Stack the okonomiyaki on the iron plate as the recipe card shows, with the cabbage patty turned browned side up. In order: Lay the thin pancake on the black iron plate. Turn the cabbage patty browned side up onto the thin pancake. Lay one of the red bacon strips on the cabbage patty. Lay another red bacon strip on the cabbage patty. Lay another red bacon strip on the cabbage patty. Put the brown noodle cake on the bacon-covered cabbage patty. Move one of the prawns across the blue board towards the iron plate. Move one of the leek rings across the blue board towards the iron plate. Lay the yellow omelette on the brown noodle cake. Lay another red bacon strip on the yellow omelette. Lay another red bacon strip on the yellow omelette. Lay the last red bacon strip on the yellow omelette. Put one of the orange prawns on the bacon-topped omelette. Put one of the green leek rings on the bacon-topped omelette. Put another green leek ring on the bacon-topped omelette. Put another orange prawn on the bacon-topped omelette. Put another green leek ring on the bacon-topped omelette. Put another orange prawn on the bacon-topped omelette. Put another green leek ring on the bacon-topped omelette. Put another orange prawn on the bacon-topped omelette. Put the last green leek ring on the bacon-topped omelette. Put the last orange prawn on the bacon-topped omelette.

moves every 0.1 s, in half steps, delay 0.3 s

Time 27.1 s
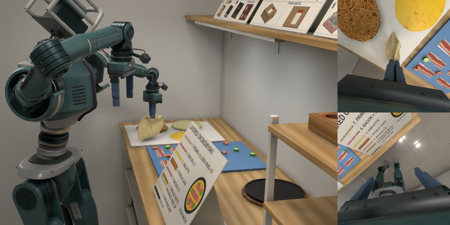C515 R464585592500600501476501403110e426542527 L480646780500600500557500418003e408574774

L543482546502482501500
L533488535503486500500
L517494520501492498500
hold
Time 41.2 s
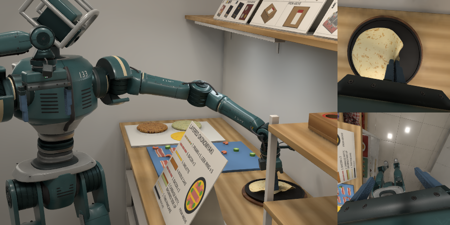C515 R417585543500600501419501441110e347542518 L597672616519598502502502400003e528593655

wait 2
L500504500
L500508500
L500508498
L500508500
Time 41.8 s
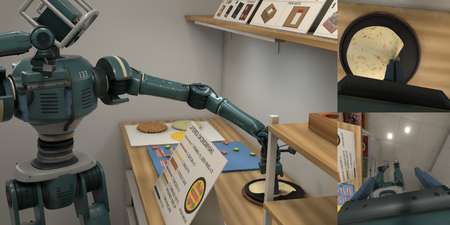C515 R417585543500600501419501441110e347542518 L597674615520598501503500400003e528594654

L500510500
L500500500
hold
hold
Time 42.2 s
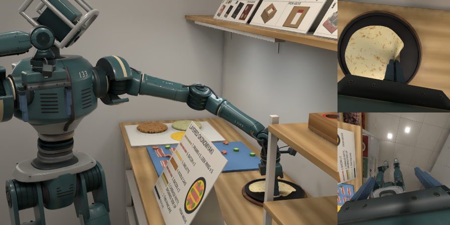C515 R417585543500600501419501441110e347542518 L597675615520598501503500400003e528595653

hold
hold
hold
L500502496
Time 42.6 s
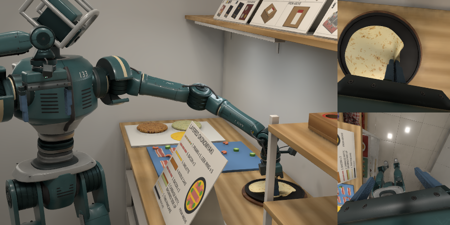C515 R417585543500600501419501441110e347542518 L597675615519598501503500400003e528594653

L500502492500500500511
L500504488
L500504484498500500519
L500504484
L500504484500500500519
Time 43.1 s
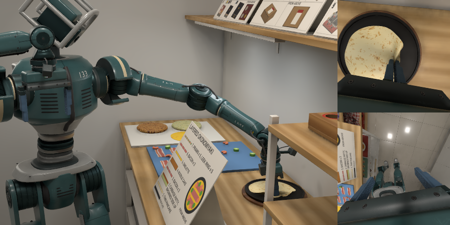C515 R417585543500600501419501441110e347542518 L597675614520598501503500400013e528595652

L500504482
L500504484500500500508
L500504490
L500500494
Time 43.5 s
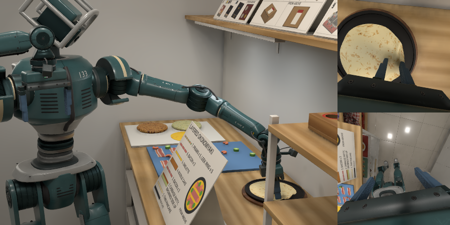C515 R417585543500600501419501441110e347542518 L597675610520598500503500400041e528595649

L500482498
L500464502500498500500
L496458514498486500500
L492462524496470500503
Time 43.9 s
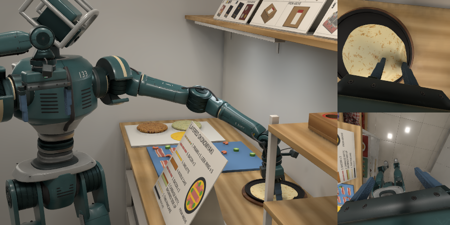C515 R417585543500600501419501441110e347542518 L597675608519598500503500400044e528595649

L490474536492456500500
L488488542490446500500
L484492546490442500500
L484492548490440500504
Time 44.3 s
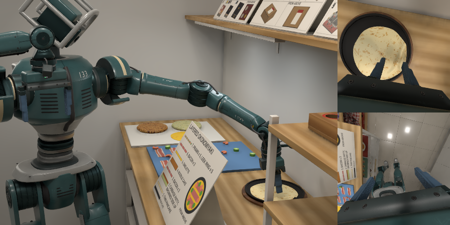C515 R417585543500600501419501441110e347542518 L596666612520598501518497402047e529590658

L484492548490440500500
L484492548490440500500
L484492548490440500500
L484492548490442500504
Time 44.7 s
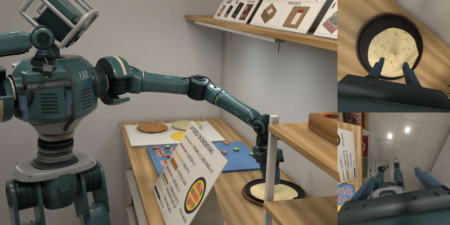C515 R417585543500600501419501441110e347542518 L593664623519598502559490420051e527587669

L484492546490442500500
L484492546490440500500
L484492546492440500500
L486492546492440500504
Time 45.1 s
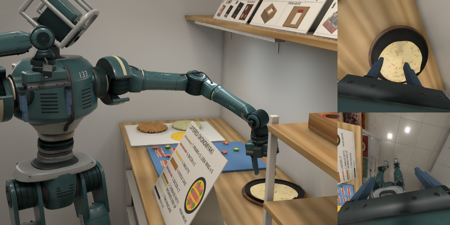C515 R417585543500600501419501441110e347542518 L589662633518598503588485455055e524585679

L486492544492444498500
L486494542492450498500
L490496532494460500500
L492496522496472500500
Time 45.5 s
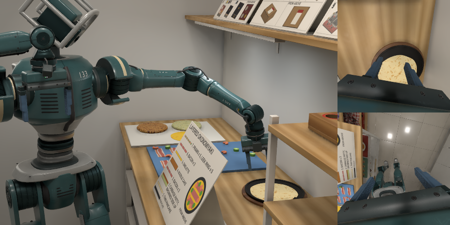C515 R417585543500600501419501441110e347542518 L586661643517598504599483500059e521582688

L496498510498486500500
hold
hold
B499501503
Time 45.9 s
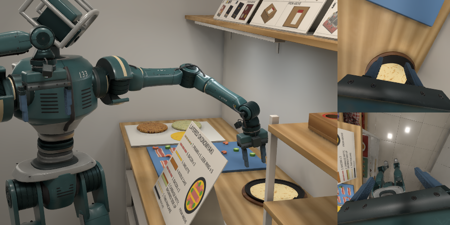C515 R417585543500600501419501441110e347542518 L583660650517599504595483527059e519581692

B495505511
B489510523
B484515536
B479519547
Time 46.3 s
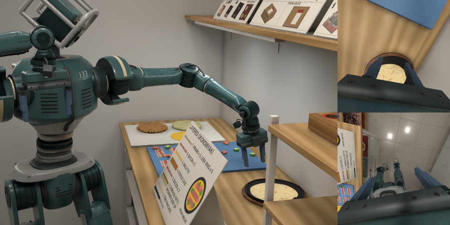C515 R418585543500600501419501441110e348542518 L583660651516599505595483528059e518581694

B475522556
B471525563
B468527569
B466529573
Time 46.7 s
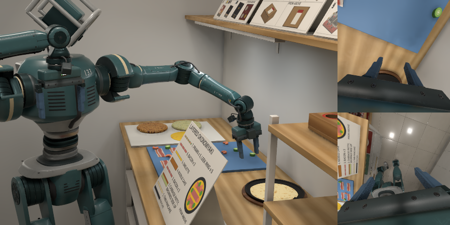C515 R429585557500600501427501431110e365542524 L580660684516599507591483539059e509581722

B465529575
B465529575
B466528573
B469527568
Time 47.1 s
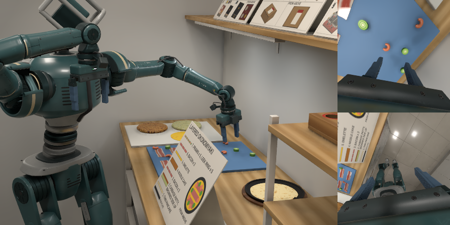C515 R445585584500600501444501417110e390542539 L565660741514599510580483558059e486581764

B472524562
B475521554
B480518545
B485514534
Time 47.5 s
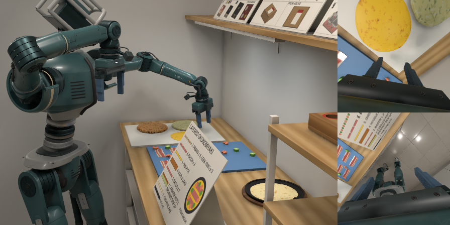C515 R454585615500600501463500407110e410542557 L537660794512599512566483574059e457581798

B490509522
B496504510
hold
hold
